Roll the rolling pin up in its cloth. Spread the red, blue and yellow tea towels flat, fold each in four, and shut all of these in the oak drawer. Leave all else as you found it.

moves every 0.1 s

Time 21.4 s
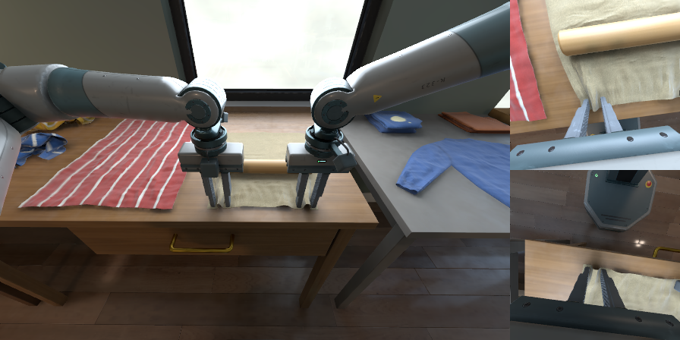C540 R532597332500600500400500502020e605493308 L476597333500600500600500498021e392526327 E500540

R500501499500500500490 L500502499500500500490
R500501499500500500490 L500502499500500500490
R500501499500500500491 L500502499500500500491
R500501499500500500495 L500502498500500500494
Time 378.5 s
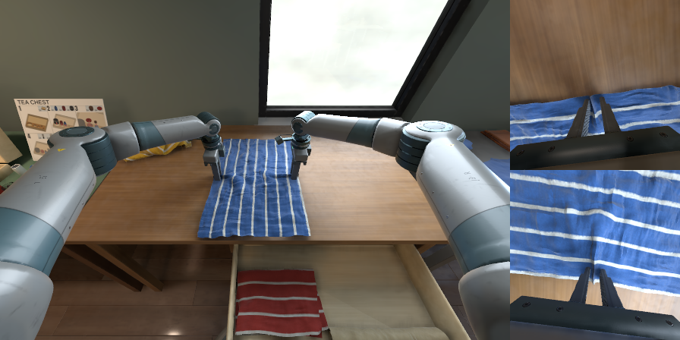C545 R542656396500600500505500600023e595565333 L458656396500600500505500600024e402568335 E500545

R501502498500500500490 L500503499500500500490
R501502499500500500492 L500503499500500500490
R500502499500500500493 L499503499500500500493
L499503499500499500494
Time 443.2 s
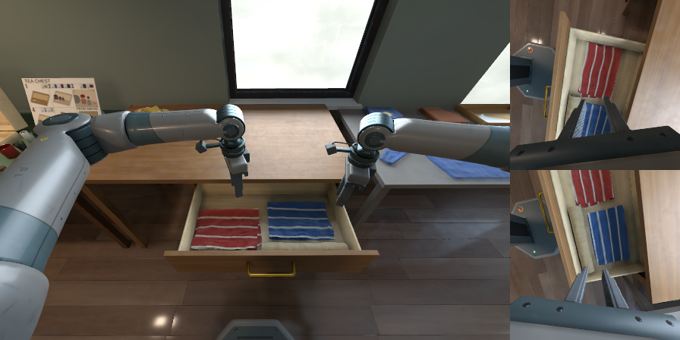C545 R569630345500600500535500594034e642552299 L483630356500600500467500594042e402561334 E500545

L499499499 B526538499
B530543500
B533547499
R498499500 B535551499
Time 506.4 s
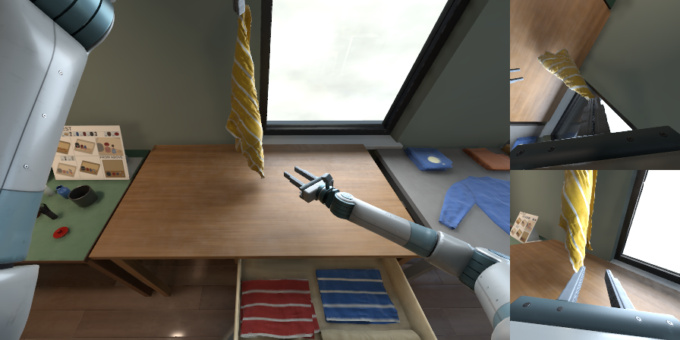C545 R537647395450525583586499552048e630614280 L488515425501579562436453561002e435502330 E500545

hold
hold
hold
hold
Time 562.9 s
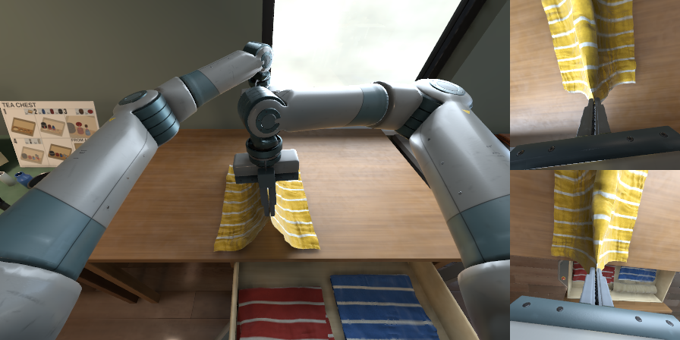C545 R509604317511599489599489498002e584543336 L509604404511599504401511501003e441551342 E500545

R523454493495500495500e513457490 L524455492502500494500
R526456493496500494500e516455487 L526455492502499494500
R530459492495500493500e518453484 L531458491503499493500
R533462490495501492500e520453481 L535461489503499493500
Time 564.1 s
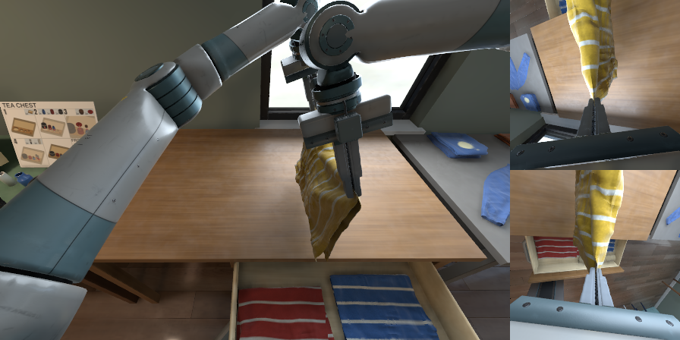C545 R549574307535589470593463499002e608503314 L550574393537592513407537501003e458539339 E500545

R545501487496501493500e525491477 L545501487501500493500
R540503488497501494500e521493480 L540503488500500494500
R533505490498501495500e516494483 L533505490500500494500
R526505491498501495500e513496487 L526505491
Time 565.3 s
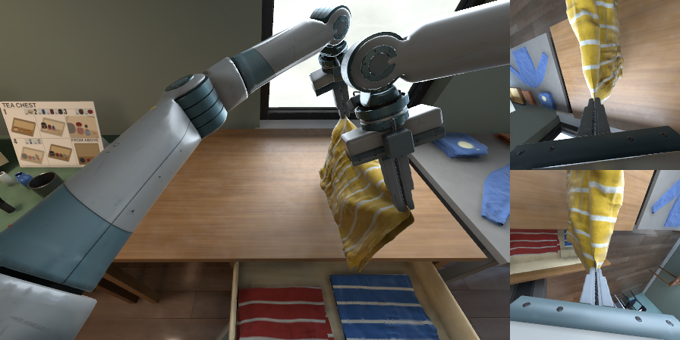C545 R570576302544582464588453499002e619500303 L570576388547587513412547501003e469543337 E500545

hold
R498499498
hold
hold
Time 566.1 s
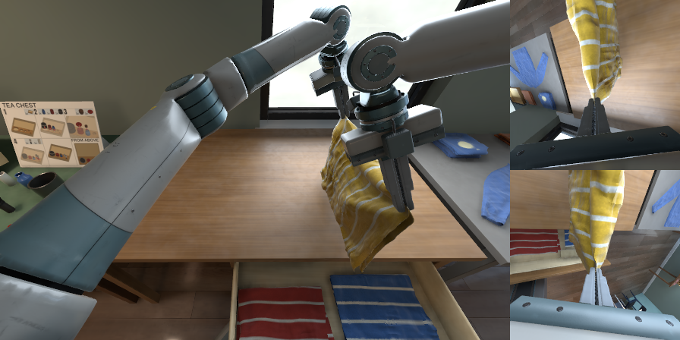C545 R569576301544582464588453499002e619500304 L570576388547587513412547501003e469543337 E500545

hold
hold
hold
hold
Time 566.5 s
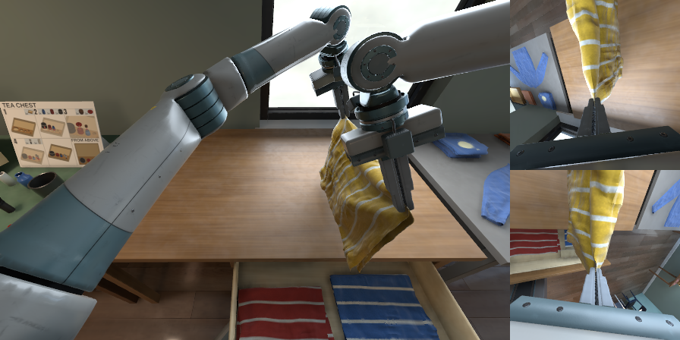C545 R569576301543582464588453499002e619500304 L570576388547587513412547501003e469543337 E500545

hold
hold
hold
hold
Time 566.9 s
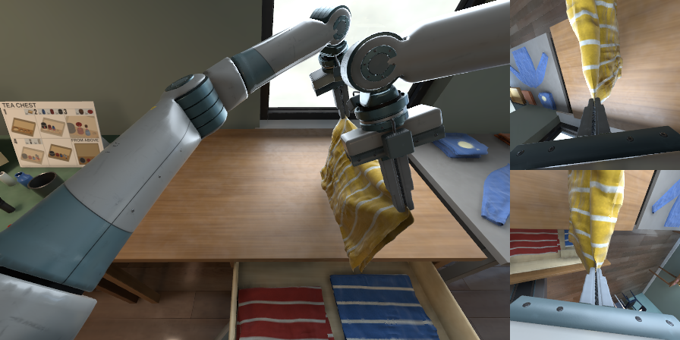C545 R569576301543582464588453499002e619500304 L570576388547587513412547501003e469543337 E500545

hold
R498504500 L498503500
R496509502 L496509502
R493516504 L492516505
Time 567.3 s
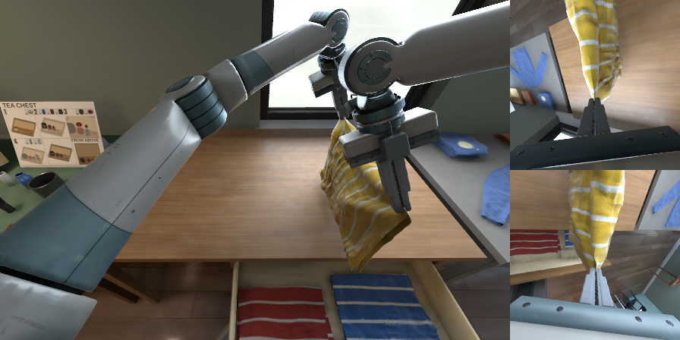C545 R569579302544582464588453499002e618500305 L570578388547587513412547501003e468544337 E500545

R487519506 L487520506500499500500
R477519504501500500500 L476519504
R467516502502500500500 L466515501499500500500
R459512500503499500500 L459511499
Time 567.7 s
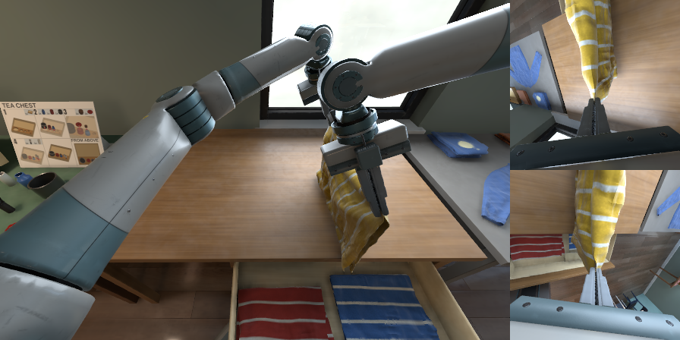C545 R561585304544583465588453499002e611503311 L562585390546588513412547501003e461549339 E500545

R456510499503499500500 L457510498498501500500
R458513498503499501500 L458513498e463512506
R461518498504499501500 L461517498498501500500
R464523498504498501500 L464522498
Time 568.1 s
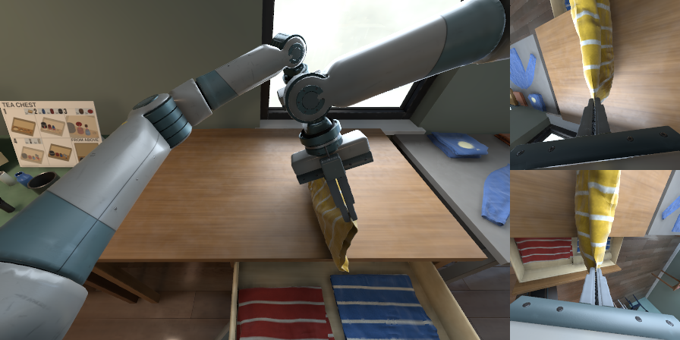C545 R547590304544584469588453499002e598502319 L548590390547588512412547501003e448554341 E500545

R465526499504498501500 L466526497498501500500
R467529498504498501500e461511520 L467529497498501501500
R469531498504498501500 L469530498
R471532498504498501500 L470531498499501501500
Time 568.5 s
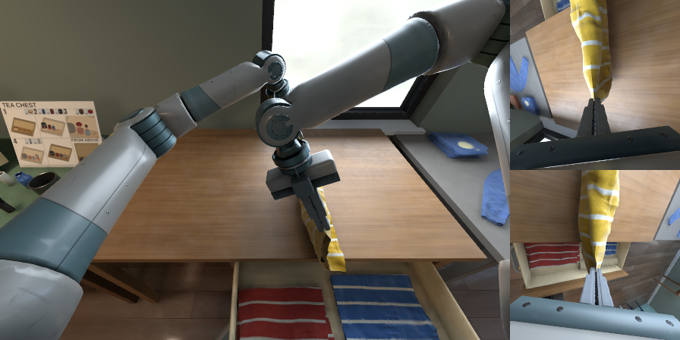C545 R536601304545585474588453499002e584506326 L537601390546588510411546501003e437561341 E500545

R472533498504498501500 L471532498499501501500
R472533498505498501500 L472533498
R472533498505498501500 L472533498498501500500
R471532498505498501500 L471532498498501500500
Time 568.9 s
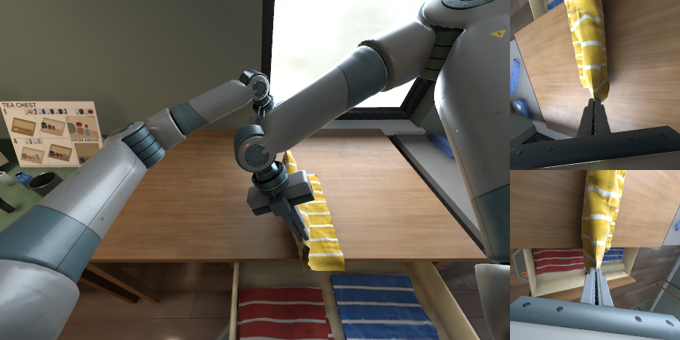C545 R527613304545587479589454498002e570512332 L528612389546589508411546501003e428569340 E500545

R470531498504498501500 L470531497
R469530498504497501500 L470531497499501501500
R469530498505497501500 L469530498499501501500
R469530498505498500500 L469530498
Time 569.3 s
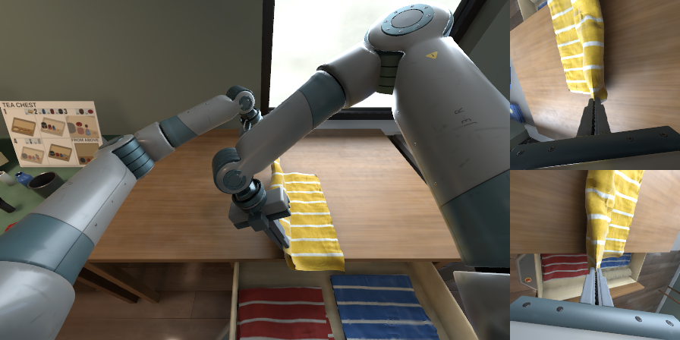C545 R516623303545588485589454499002e556519335 L517623389545589506411545501003e419577337 E500545

R470530498505498500500 L469529498498500500500e477515491
R469530498505498500500 L469530497
R469530498505497501500 L469529498498501500500
R469530497505497501500 L469529498
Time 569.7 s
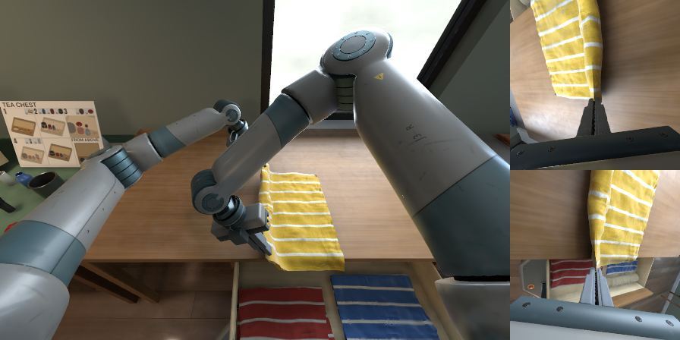C545 R506634303546588491589454499002e542526336 L507634389545589504411545501003e411582334 E500545

R470529498505498501500e461520496 L470528498
R472527498504498501500e464520495 L472527498499500500500
R475524498504498500500e474526498 L475524498499500500500
R479520498503498501500e486532501 L479520498
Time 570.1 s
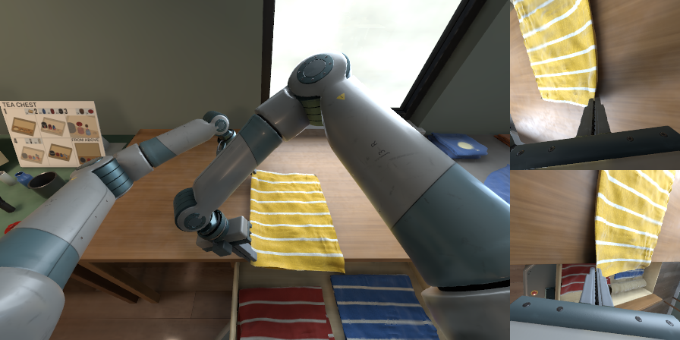C545 R496644303546589496589454499002e529534335 L497643389545589502411545501003e405587330 E500545

R483516499503499501500e492537502 L483516499
R488512499502499501500e499532503 L488512499
R491509499502499500500e499526502 L491508498499501500500
L494505498
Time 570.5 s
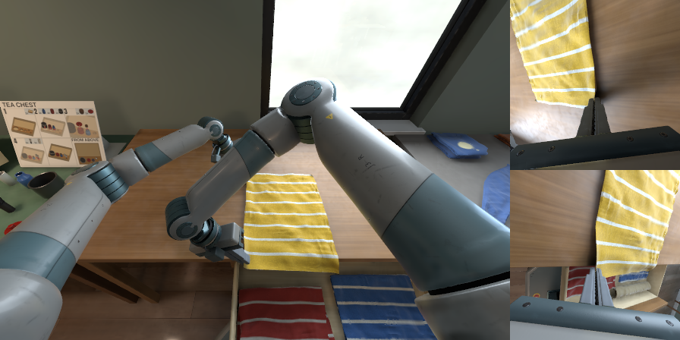C545 R491648303546589499589454499002e527545336 L492648389545589501411545501003e401590328 E500545

hold
hold
hold
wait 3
R502500499 L503498500
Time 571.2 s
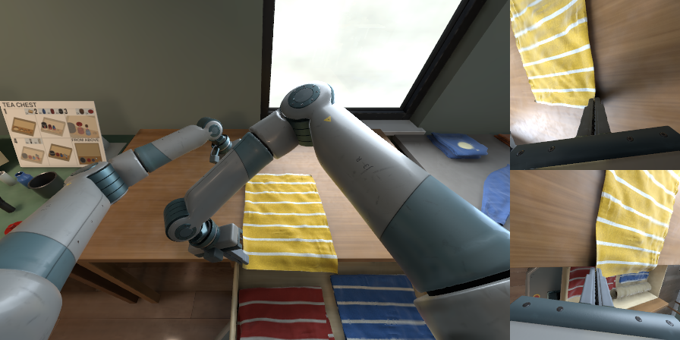C545 R491648303546589500589454499002e526546336 L492648389545589501411545501003e401590328 E500545

R503500499
hold
hold
hold
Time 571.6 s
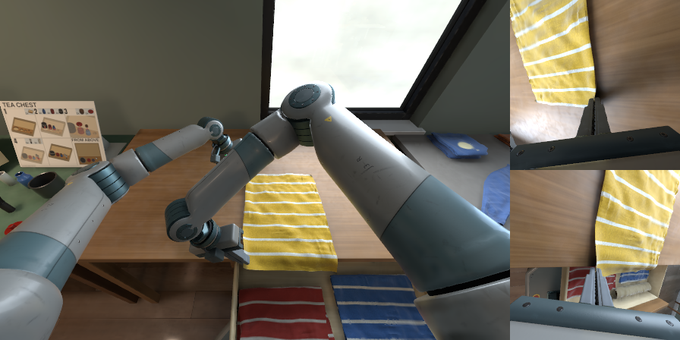C545 R492649303546589500589454499002e527547336 L492648389545589501411545501003e401590328 E500545

hold
R501499499500500500517 L500499499501500500517
hold
hold
hold
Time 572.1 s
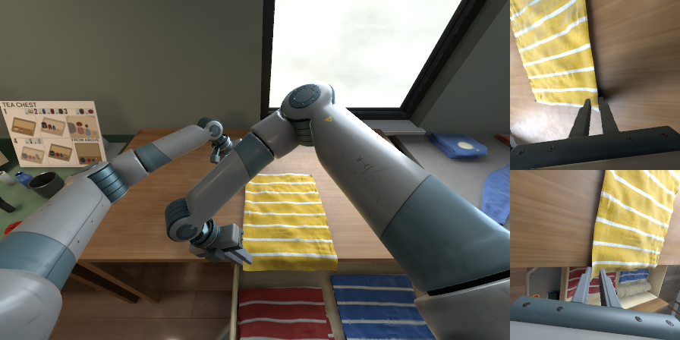C545 R492648303546589499589454499019e527547336 L492648389546589502411546501020e401590328 E500545

hold
hold
hold
hold
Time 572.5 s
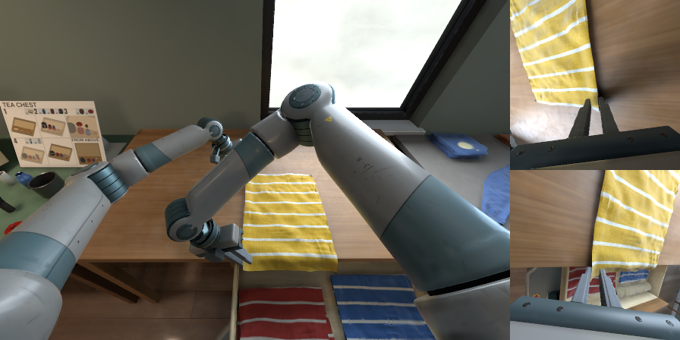C545 R492648303546589499589454499019e527547336 L492648389546589502411546501020e401590328 E500545

hold
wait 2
R494497499 L495496499
R488493499 L488492499
R480485500500500502500 L481484499500499502500
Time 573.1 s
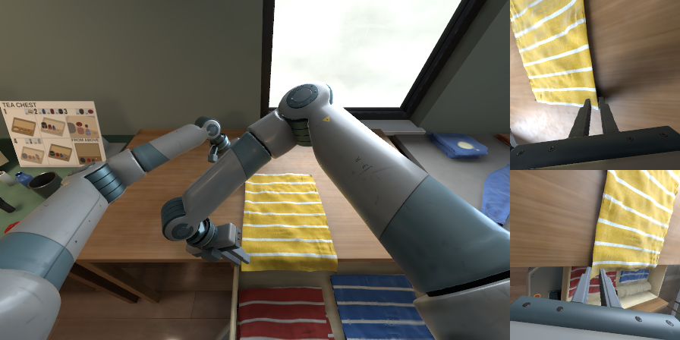C545 R489647303546589499589454499019e525546335 L490647389545589502411545501020e399589327 E500545

R477477500500499503500 L478476499501500504500
R481469502501496504500 L478470499503503506500
R490464504501493503500 L481467498505506508500
R502465508501489502500 L485469497507510509500
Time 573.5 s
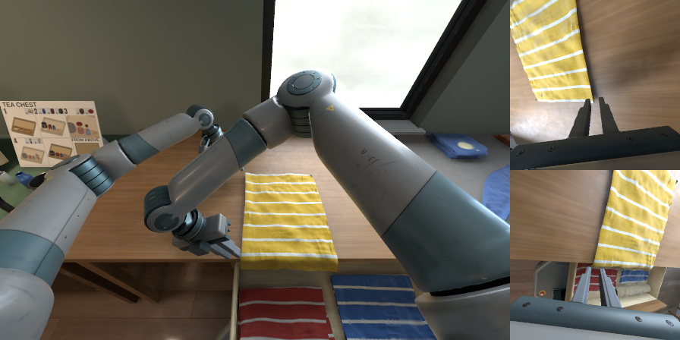C545 R483637304542591502591458503019e524540334 L482637389539592504408539506020e395583328 E500545

R512468510501485500500 L488473496507513510500
R521473512501483499500 L491478496508515510500
R526475514502482498500 L493480496508516510500
R530478516502482498500 L494483496509516510500e500481505
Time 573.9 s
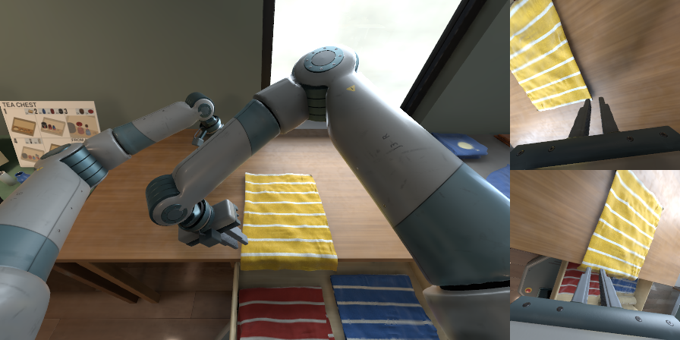C545 R490628309541590512588457521019e529531335 L479629388529595507407527526020e394576329 E500545

R531480517502482498500 L494485495509516510500
R532483519502483498500 L494487495508516510500
R531485519502483498500 L494488495508516510500
R528489519502483498500 L494490495508516509500
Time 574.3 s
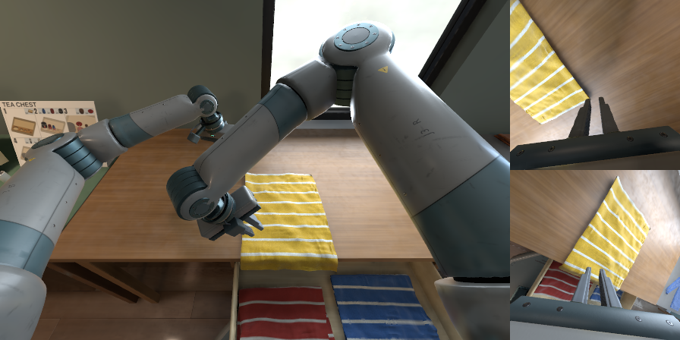C545 R500622315539589523581455538019e539524335 L476625387520597513412512546020e393570331 E500545

R524492519502482498500 L495491494509516509500
R522494520502482498500 L494492494509516509500
R521494522502482498500 L494492494509516510500
R520495523502483498500 L494493494508516510500
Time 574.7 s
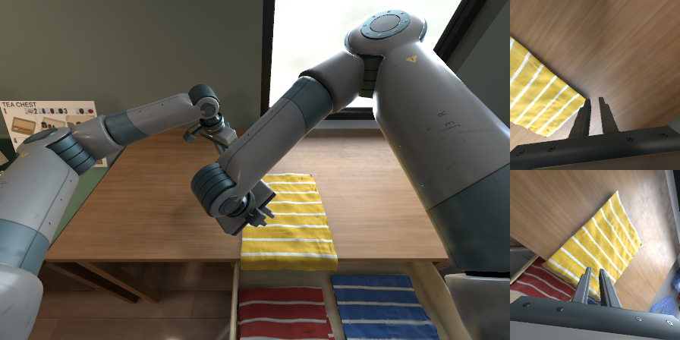C545 R508620323535588533570452553019e549520335 L474623385512597520422497562020e392567331 E500545

R519496523502483498500 L495494494508516510500
R519496524502483498500e529491498 L495493493508516510500
R518496525502482498500e532490498 L495493493509516510500
R518496526502482498500 L495493492509516509500
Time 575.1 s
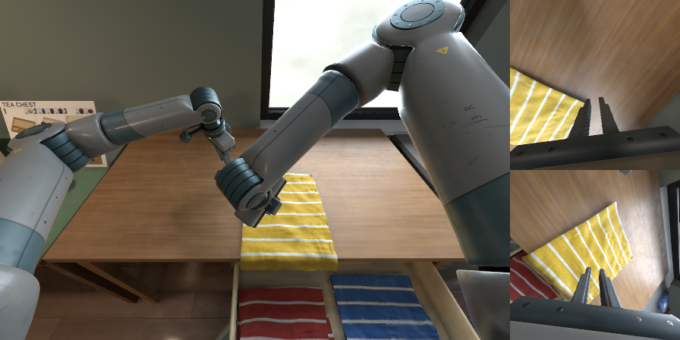C545 R514619332530586541556450566019e558517335 L472621383506596528436482575020e391564330 E500545

R518496527502482498500 L495493492509516509500
R518496529502483498500 L495494492508516509500
R517496530502482498500 L496494492508516510500
R516497530502482498500 L496495491508516510500
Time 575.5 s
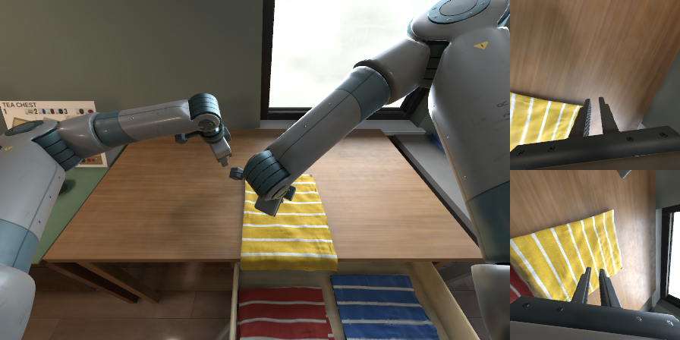C545 R520618342522585548540447575019e571515333 L470619381502593537455467583020e388562329 E500545

R515497531502482499500 L496495490509516510500
R515497532502483499500 L496495490509516509500
R514497533502483499500e538497489 L496495490509516509500
R514498534503483498500 L496495490508516509500e494491497
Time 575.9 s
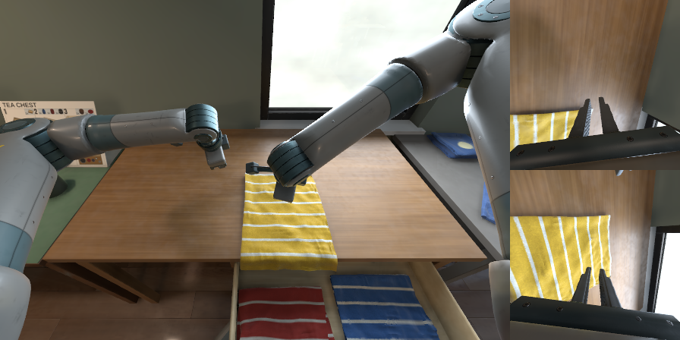C545 R525617353513584553523445581019e584514330 L468618378500588547476454586020e386560328 E500545

R513498534503482498500 L497496490508516510500
R511498531502484499500 L498497490508514509500
R510498528502486499500 L499497491507512507500
R507498522501489499500 L499498492505510506500
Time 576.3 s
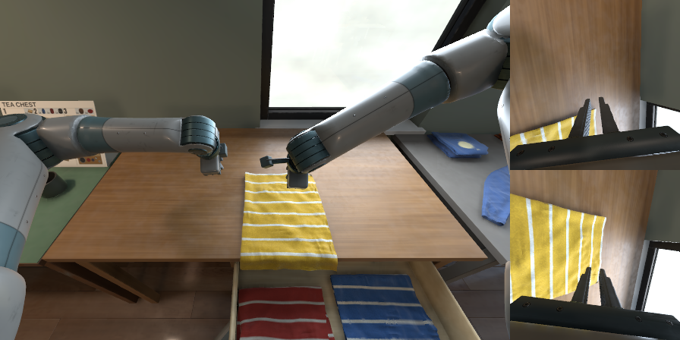C545 R529617364504582557506443582019e596514326 L467616375500583555495445583020e383557327 E500545

R505499516501492499500e519507496 L498498494504507504500
R503498510501495500500e513508498 L499499496502504503500
Re507507500 L499499498501502501500
hold
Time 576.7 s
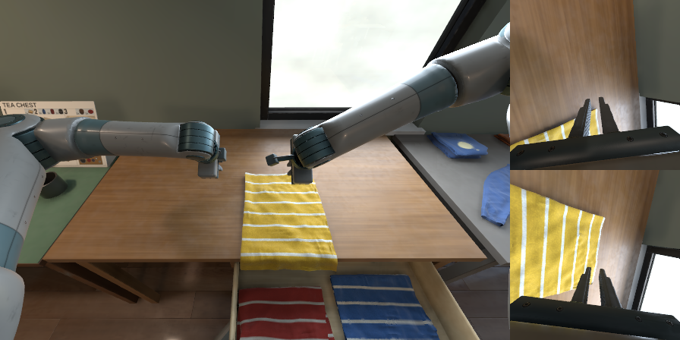C545 R530617368501582557501443582019e601516324 L467617374500582557501443582020e383557327 E500545

L500499499
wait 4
R499500498
hold
hold
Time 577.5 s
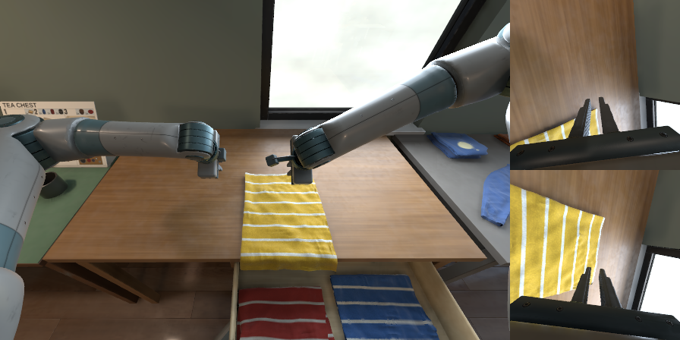C545 R530617368501582558501442582019e601516325 L467617374501582557501443582020e382557327 E500545

R499499499
hold
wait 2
B498499500
B491498500
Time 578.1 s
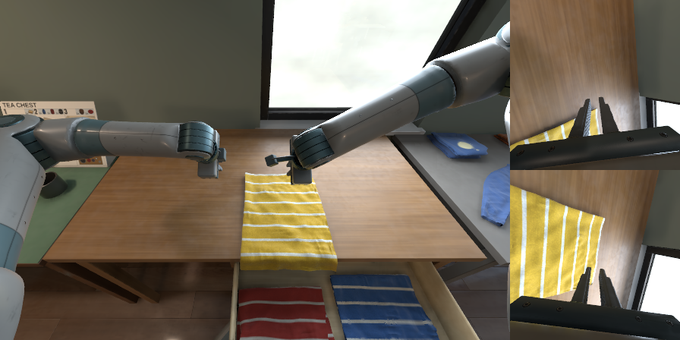C545 R529617368501582557501443582019e601516325 L467617374501582557501443582020e383557326 E500545

B482495500
B472493500
B463490500
B454488500
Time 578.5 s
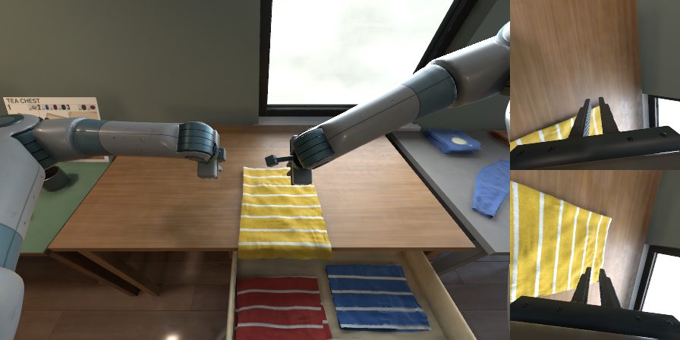C545 R530617367501582557501443582019e601516324 L467617373501582557501443582020e383557326 E500545

L501499498 B448486500
B443485500
B439484500
B436483500
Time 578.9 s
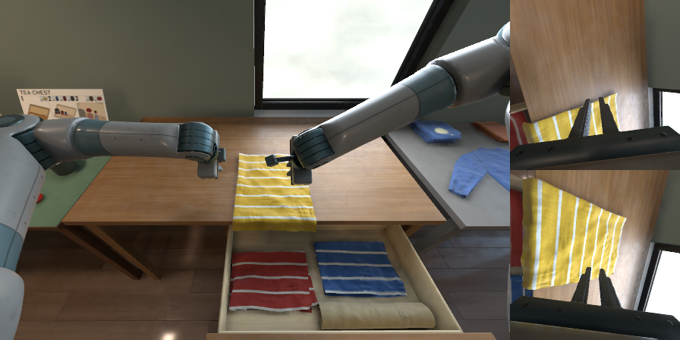C545 R529617367501582557501443582019e600516324 L467617373501582557501443582020e383557326 E500545

B434483499
B435483499
B437483500
B440483500
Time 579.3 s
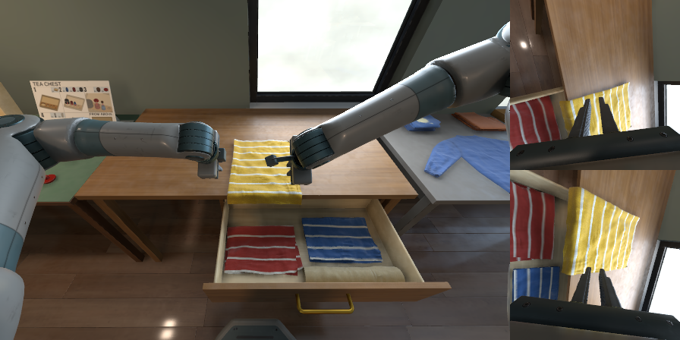C545 R529617368501582558501442582019e600516325 L467617374501582557501443582020e382557327 E500545

B444485500
B450487500
B457489500
B465491500
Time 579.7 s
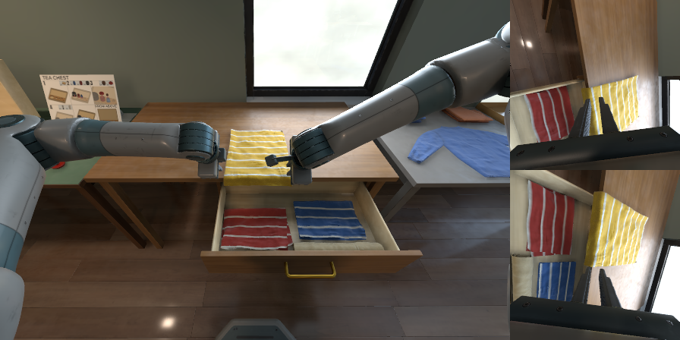C545 R529617368501582558501442582019e600516326 L467617374500582557501443582020e382557328 E500545

B474493500
B483495500
hold
hold
